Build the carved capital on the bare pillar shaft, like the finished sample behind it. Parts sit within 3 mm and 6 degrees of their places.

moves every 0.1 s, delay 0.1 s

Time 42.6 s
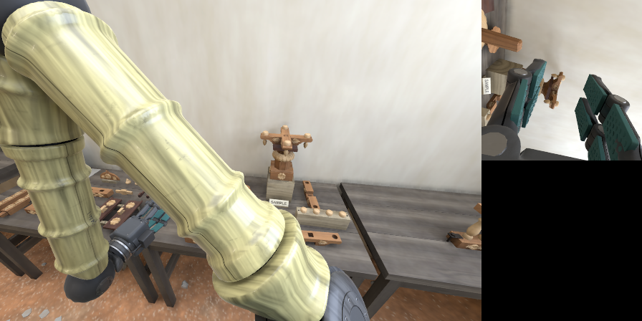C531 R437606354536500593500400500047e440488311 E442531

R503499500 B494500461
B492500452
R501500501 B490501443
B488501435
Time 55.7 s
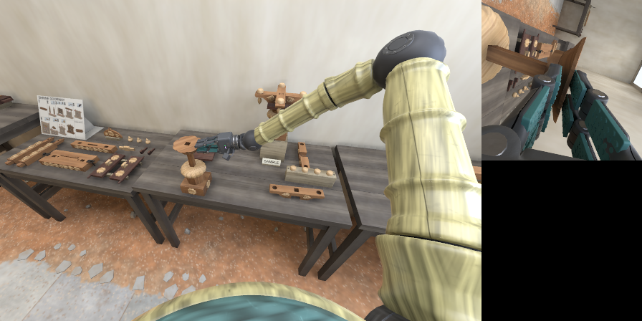C542 R456617406403521512480402503013e588523355 E489541

R500504500
hold
hold
R500512500
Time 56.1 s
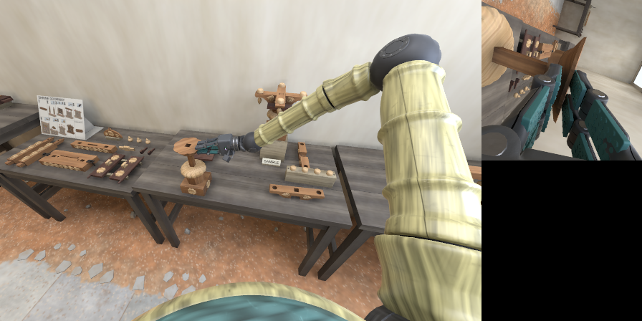C542 R456619406403521512480402503013e588524355 E489541

R500525500e497520509
R499534500e498526511
R500534500e496526511
R499529499e496523509
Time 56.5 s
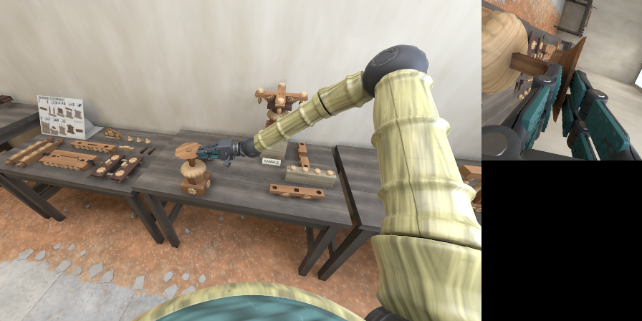C542 R456631406403521511480402503013e586534359 E489541

R499523499e497518507
R500517499e497513505
R499511500e498509503
hold
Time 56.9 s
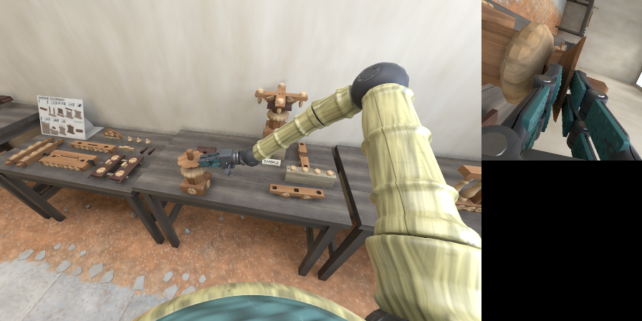C542 R456640406403521511480402503013e585540362 E489541

R499500500500500500510
R499498500
R499497500500499500510
hold
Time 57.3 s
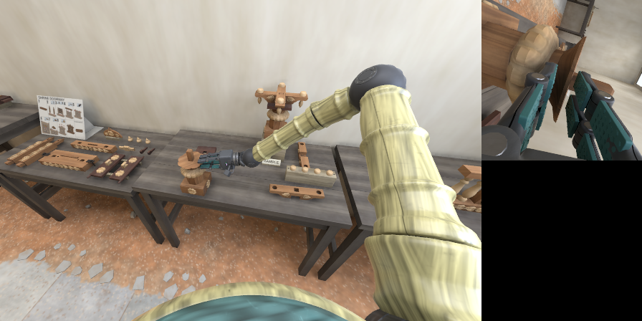C542 R456640406403521511480402503026e585540362 E489541

R500499500500500500500
hold
hold
hold
